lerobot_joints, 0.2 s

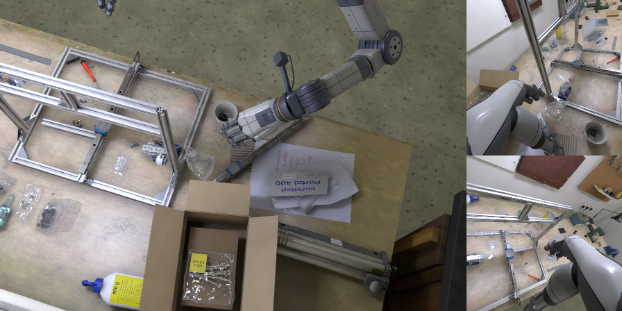R joints 104 22 -89 109 -112 90 -92, 443 9 448, 0 0 -100, 100 0 0, 96, tips 15 -12 123, 21 106 124, 4 106 125, -13 107 122, -28 104 102. L joints -30 29 40 124 68 -74 -2, 307 305 257, 1 -39 -92, -100 -3 0, 94, tips 15 8 124, 21 -102 125, 4 -102 125, -12 -102 122, -28 -101 104. Torso joints 817. Camera 593 728 1321, -19 -31 -93, -88 47 3
{"right_j1.pos": 104.4, "right_j2.pos": 21.5, "right_j3.pos": -89.1, "right_j4.pos": 109.3, "right_j5.pos": -112.3, "right_j6.pos": 89.9, "right_j7.pos": -92.3, "right_grip.pos": 100, "right_thumb_x.pos": 14.9, "right_thumb_y.pos": -12.0, "right_thumb_z.pos": 123.1, "right_index_x.pos": 21.1, "right_index_y.pos": 105.6, "right_index_z.pos": 124.2, "right_middle_x.pos": 3.9, "right_middle_y.pos": 106.3, "right_middle_z.pos": 125.3, "right_ring_x.pos": -12.6, "right_ring_y.pos": 106.7, "right_ring_z.pos": 121.6, "right_little_x.pos": -28.2, "right_little_y.pos": 104.3, "right_little_z.pos": 102.2, "left_j1.pos": -30.0, "left_j2.pos": 28.9, "left_j3.pos": 39.8, "left_j4.pos": 123.7, "left_j5.pos": 68.3, "left_j6.pos": -74.5, "left_j7.pos": -1.8, "left_grip.pos": 98, "left_thumb_x.pos": 15.0, "left_thumb_y.pos": 7.8, "left_thumb_z.pos": 124.4, "left_index_x.pos": 21.1, "left_index_y.pos": -101.5, "left_index_z.pos": 125.3, "left_middle_x.pos": 4.1, "left_middle_y.pos": -101.5, "left_middle_z.pos": 125.3, "left_ring_x.pos": -12.5, "left_ring_y.pos": -102.1, "left_ring_z.pos": 121.6, "left_little_x.pos": -28.2, "left_little_y.pos": -101.3, "left_little_z.pos": 104.0, "t1.pos": 816.9}

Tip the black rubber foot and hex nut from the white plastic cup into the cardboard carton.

{"right_j1.pos": 104.3, "right_j2.pos": 21.5, "right_j3.pos": -89.1, "right_j4.pos": 109.3, "right_j5.pos": -112.4, "right_j6.pos": 89.9, "right_j7.pos": -92.3, "right_grip.pos": 100, "right_thumb_x.pos": 14.9, "right_thumb_y.pos": -12.0, "right_thumb_z.pos": 123.1, "right_index_x.pos": 21.1, "right_index_y.pos": 105.6, "right_index_z.pos": 124.3, "right_middle_x.pos": 3.9, "right_middle_y.pos": 106.3, "right_middle_z.pos": 125.3, "right_ring_x.pos": -12.6, "right_ring_y.pos": 106.7, "right_ring_z.pos": 121.6, "right_little_x.pos": -28.2, "right_little_y.pos": 104.3, "right_little_z.pos": 102.2, "left_j1.pos": -30.5, "left_j2.pos": 21.5, "left_j3.pos": 35.1, "left_j4.pos": 113.7, "left_j5.pos": 74.4, "left_j6.pos": -69.0, "left_j7.pos": -11.9, "left_grip.pos": 98, "left_thumb_x.pos": 15.2, "left_thumb_y.pos": 8.2, "left_thumb_z.pos": 124.5, "left_index_x.pos": 21.1, "left_index_y.pos": -101.4, "left_index_z.pos": 125.5, "left_middle_x.pos": 4.0, "left_middle_y.pos": -101.6, "left_middle_z.pos": 125.3, "left_ring_x.pos": -12.6, "left_ring_y.pos": -101.9, "left_ring_z.pos": 121.5, "left_little_x.pos": -28.2, "left_little_y.pos": -101.4, "left_little_z.pos": 104.2, "t1.pos": 816.9}
